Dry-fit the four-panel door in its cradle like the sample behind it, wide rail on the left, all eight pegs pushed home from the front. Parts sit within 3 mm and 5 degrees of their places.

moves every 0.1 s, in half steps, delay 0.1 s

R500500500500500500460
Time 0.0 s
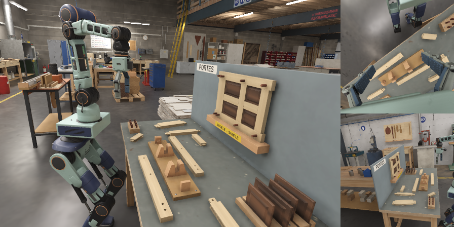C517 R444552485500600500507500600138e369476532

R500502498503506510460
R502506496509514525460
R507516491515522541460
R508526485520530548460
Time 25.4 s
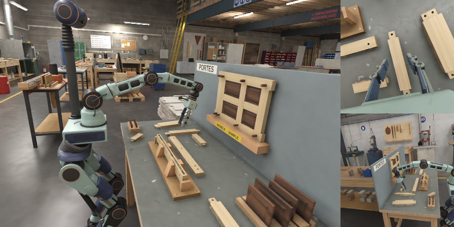C517 R526620581467594489469500595062e469538555

R498522498
R494544497
R494552497
R494546497
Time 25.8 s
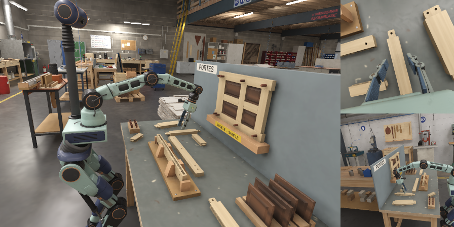C517 R525627581467594489469500595062e470539555

R494542499
R494536499
R498522498
R500506500
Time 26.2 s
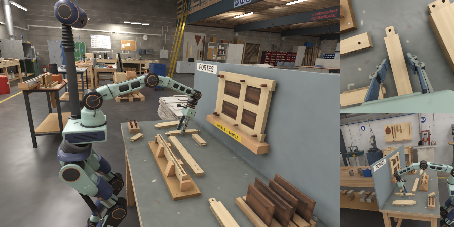C517 R524635580467594489469500595062e470540556

R500500500
R500500500500500500460
R500500500500500500460
R500500500500500500460
R500500500500500500460
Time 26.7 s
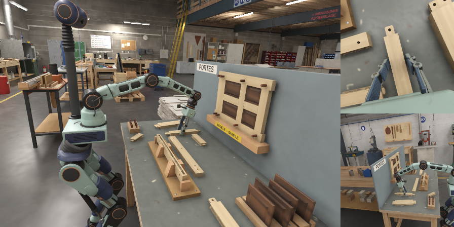C517 R524635580467594489469500595044e470540556

R500500500500500500490
R500500500500500500490
R500496500500500500490
R500484500
R500468500
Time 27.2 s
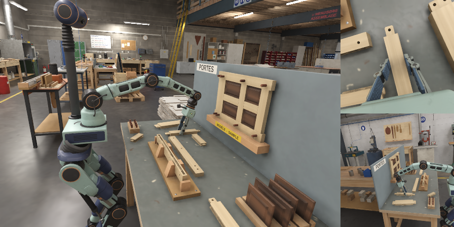C517 R524635580467594489469500595044e470540555

R500464500
R500468500
R500480500
hold
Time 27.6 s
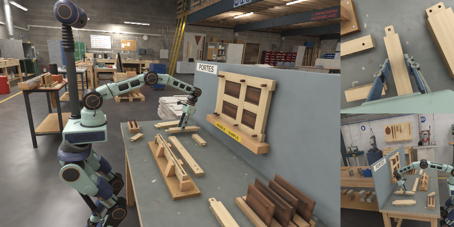C517 R524628580468594489469500595044e469536555

hold
hold
R497474490510496501500
R493448477520494502500
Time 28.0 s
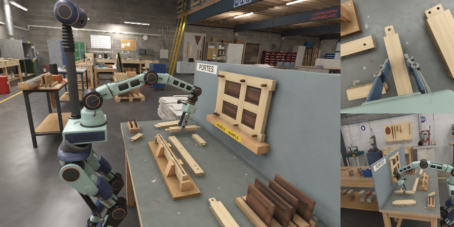C517 R524627580467594490468499595044e469534554

R490428451532492502500
R486428427540492501500e478406414
R486432409544492497500
R489438401543494491500
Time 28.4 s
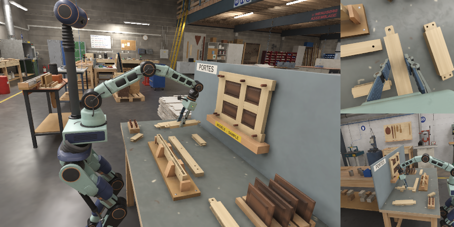C517 R522613568466593512463475590044e464514536

R492446396543496487500
R496452396542496483500
R498456394540498477500
R501458389537502474500
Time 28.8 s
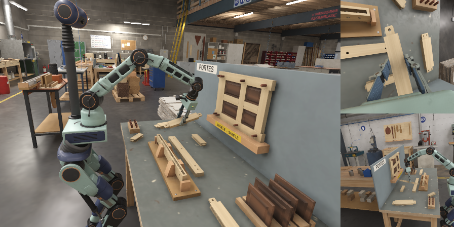C517 R521601545476588541456452576044e456502513

R502462391533504472500
R503464389531506468500
R503466387528510465500
R505468387524512463500
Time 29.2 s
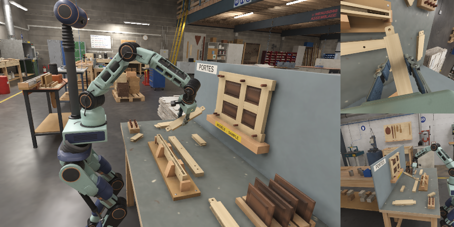C517 R522593521497577563447445565044e447498494

R505470389520514462500
R505470385516516460500
R501472385512518460500
R501472385508520461500
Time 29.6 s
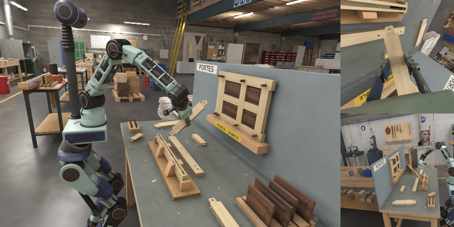C517 R524586496526564572440452564044e437497481

R497474386504522461500
R495476384500524462500
R491478384496526464500
R487480383494528464500
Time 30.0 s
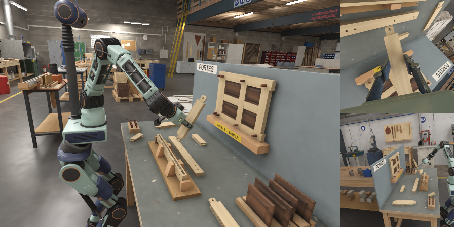C517 R524581471555550567440468573044e428497471

R481482383490530467500
R475486386487532471500
R469492389485534476500
R464500395484534480500
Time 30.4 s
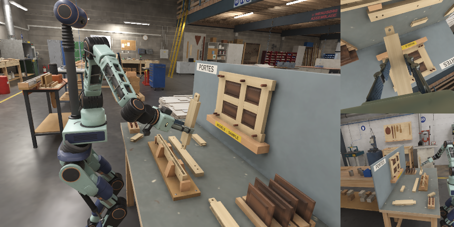C517 R519577445579539548453488587044e418496466

R469516421486528485500
R478526452489518493500
R489520477496510496500
hold
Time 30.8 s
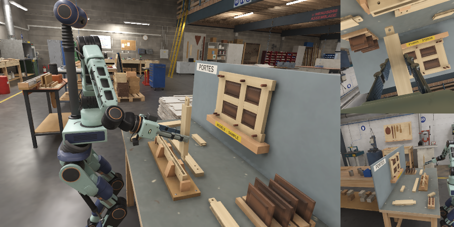C517 R514581430589535529469500595044e414497463

hold
hold
hold
R502520500
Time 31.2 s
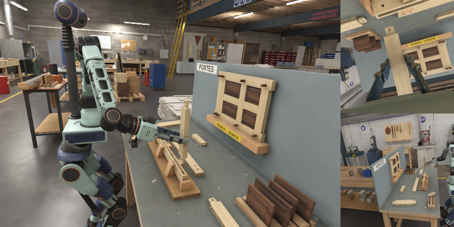C517 R513581429589534528470500595044e414497463

R504540500
R504546500500500500500
R502538500
R500528502
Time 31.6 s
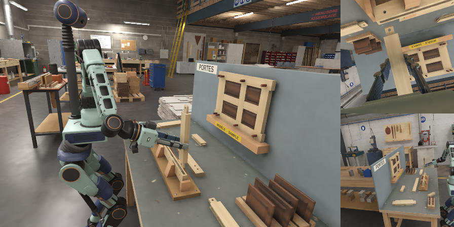C517 R514589429589534529470500595044e416501459

R500524500
R500522500
R500520500
R498510500
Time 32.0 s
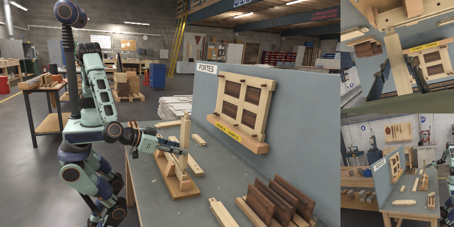C517 R514595430589535529470500595044e417504457

hold
R500500500
hold
hold
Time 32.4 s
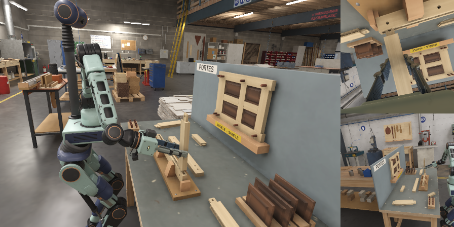C517 R514596430589535529470500595044e417504457

R500508500
R500516500
R500522500
R498520500
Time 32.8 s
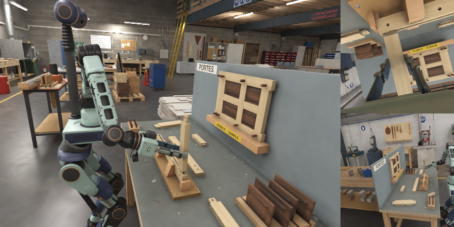C517 R514598430589535529469500595044e418506455

hold
R500504500
hold
hold
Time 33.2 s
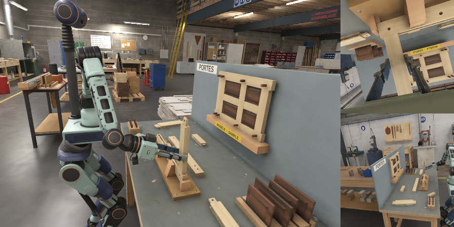C517 R514600430589535529470500595044e418507454

R500502500500500500516
hold
hold
hold
hold
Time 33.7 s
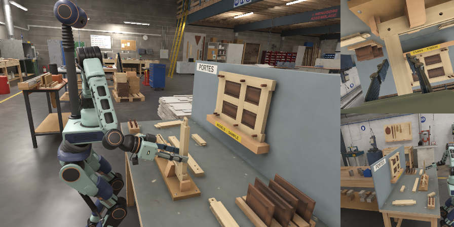C517 R514601430589535529470500595061e418507454

hold
R490494497
R469488491
R448480486500500500532
